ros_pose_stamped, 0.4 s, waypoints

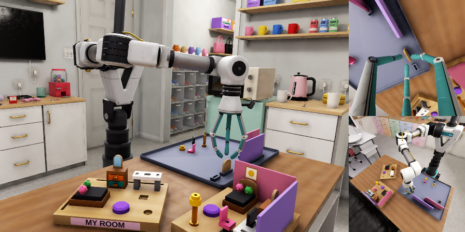R 699 -67 75, 0 0 -100, 51 -86 0, 28, tips 0 -21 199, 18 10 200, -18 10 200. Base. Camera 1124 -841 374, -64 74 -20, 75 66 3
pose: {position: {x: 0.6990, y: -0.0672, z: 0.0750}, orientation: {x: 0.965, y: 0.263, z: 0.000, w: 0.000}}
gripper: {position: 0.0283}
thumb: {thumb_x: 0.0000, thumb_y: -0.0206, thumb_z: 0.1994}
index: {index_x: 0.0178, index_y: 0.0100, index_z: 0.1996}
middle: {middle_x: -0.0178, middle_y: 0.0102, middle_z: 0.1997}
base: {forward: 0.0000, left: 0.0000, turn_left: 0.000}

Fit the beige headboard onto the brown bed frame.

pose: {position: {x: 0.6992, y: -0.0662, z: 0.0541}, orientation: {x: 0.967, y: 0.256, z: 0.000, w: 0.000}}
gripper: {position: 0.0279}
thumb: {thumb_x: 0.0000, thumb_y: -0.0201, thumb_z: 0.1994}
index: {index_x: 0.0179, index_y: 0.0102, index_z: 0.1996}
middle: {middle_x: -0.0178, middle_y: 0.0103, middle_z: 0.1996}
base: {forward: 0.0000, left: -0.0002, turn_left: 0.000}
